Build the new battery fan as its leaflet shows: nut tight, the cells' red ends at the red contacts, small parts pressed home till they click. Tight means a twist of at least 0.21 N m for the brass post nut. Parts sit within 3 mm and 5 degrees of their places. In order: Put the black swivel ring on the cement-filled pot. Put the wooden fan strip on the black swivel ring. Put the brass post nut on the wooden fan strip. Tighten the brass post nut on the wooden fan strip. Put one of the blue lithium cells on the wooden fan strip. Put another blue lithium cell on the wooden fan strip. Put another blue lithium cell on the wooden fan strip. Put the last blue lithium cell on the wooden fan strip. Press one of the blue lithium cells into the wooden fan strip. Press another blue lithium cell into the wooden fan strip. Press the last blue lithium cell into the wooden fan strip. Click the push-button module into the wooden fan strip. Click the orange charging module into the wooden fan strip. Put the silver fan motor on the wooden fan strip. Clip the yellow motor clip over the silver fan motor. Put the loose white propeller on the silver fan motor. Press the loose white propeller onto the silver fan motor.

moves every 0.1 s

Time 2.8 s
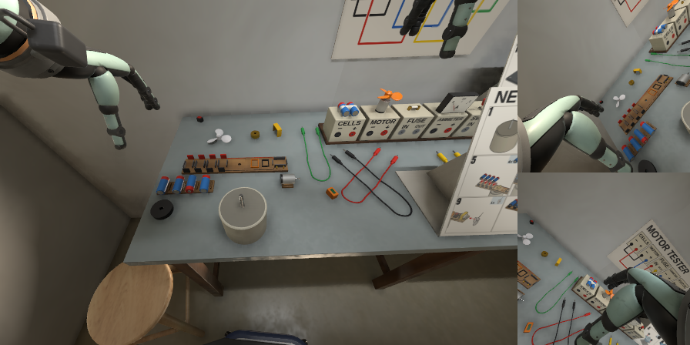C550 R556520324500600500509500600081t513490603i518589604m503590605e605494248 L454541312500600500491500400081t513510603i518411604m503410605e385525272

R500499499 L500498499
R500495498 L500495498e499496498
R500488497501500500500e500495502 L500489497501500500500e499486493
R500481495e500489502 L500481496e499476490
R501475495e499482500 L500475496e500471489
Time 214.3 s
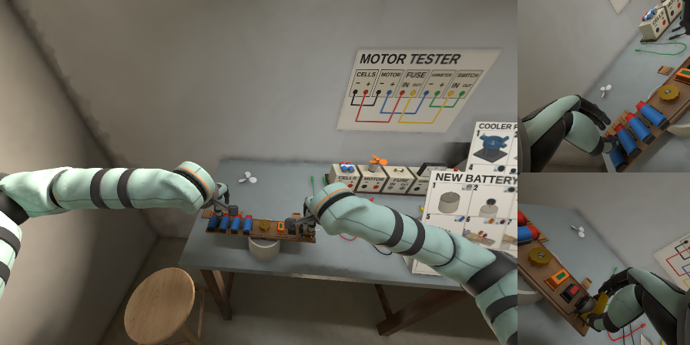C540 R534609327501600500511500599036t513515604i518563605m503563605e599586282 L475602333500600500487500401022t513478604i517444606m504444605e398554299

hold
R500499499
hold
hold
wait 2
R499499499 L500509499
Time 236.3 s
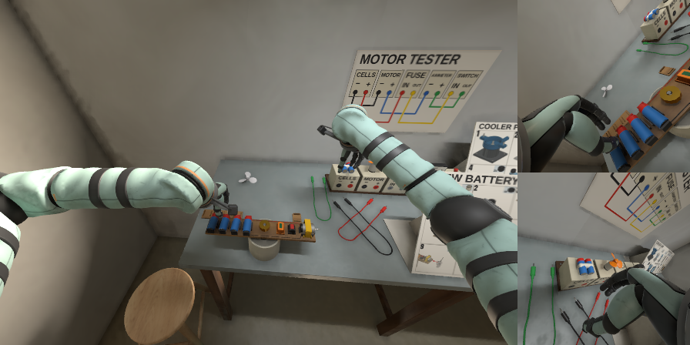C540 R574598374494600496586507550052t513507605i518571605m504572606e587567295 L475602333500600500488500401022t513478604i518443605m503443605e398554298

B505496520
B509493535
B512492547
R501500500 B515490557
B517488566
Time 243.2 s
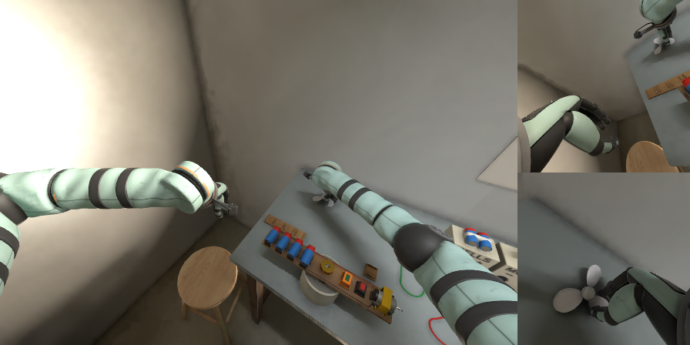C540 R571642375494600497586507551004t513527604i518544606m504544605e576584293 L475602333500600500488500401022t513478604i518443605m503443605e398554298

Rt502517495i499495496m500495498
Ri500496498m500494498
Rt501512496i500495498m500493497
hold
hold
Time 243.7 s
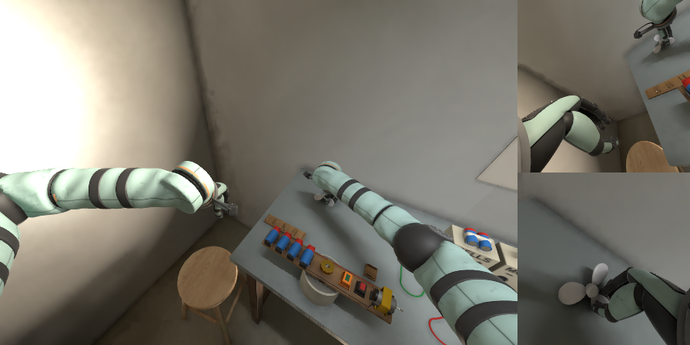C540 R571642375494600497586507551000t513533604i518543604m503544605e576584293 L475602333500600500488500401022t513478604i518443605m503443605e398554298

R500497498
R500493498
R501485499
R502477499
R502468499e507486504
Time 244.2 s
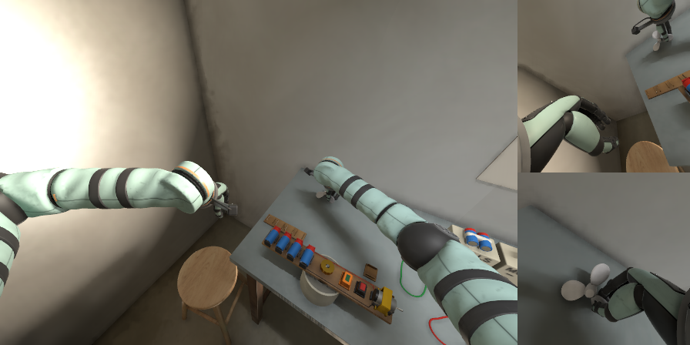C540 R571636375494600497586507551000t514533604i518543604m503542604e579583293 L475602333500600500488500401022t513478604i518443605m503443605e398554298

R502462500e507483505
R502460499t499511496
R501459499499500500500
R501460499
R500460499
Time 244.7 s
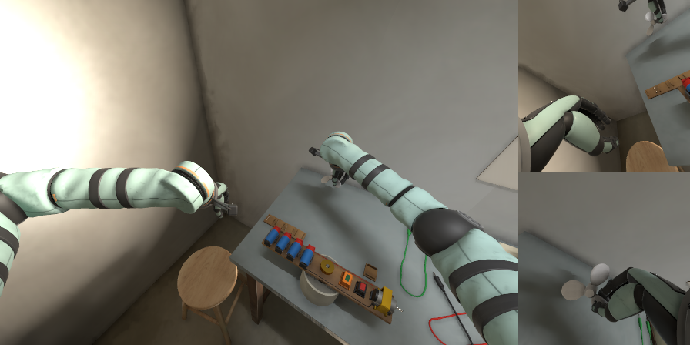C540 R572615376494600496586507551000t514533604i518543604m503542604e583574295 L475602333500600500488500401022t513478604i518443605m503443605e398554298

R500460498500499500500
R500462497501497500500
R498470494502492500500
R496479490504485499500
R495488486506477499500e530505486
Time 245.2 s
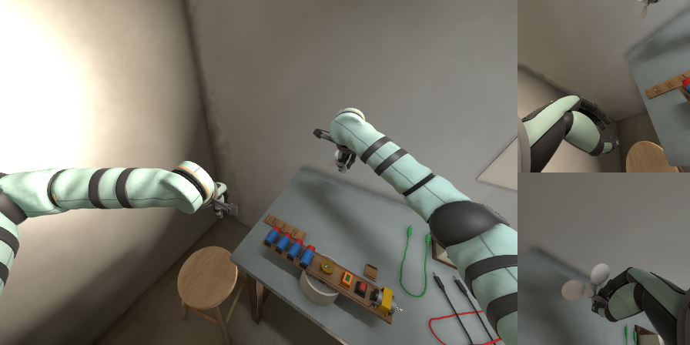C540 R571598374495600500578504562000t514533604i518543604m503542604e589570294 L475602333500600500488500401022t513478604i518443605m503443605e398554298

R495495484507472499500
R494498483507469499500t498511496
R494498483507469499500
R494498483508469499500
R493498483508469499500
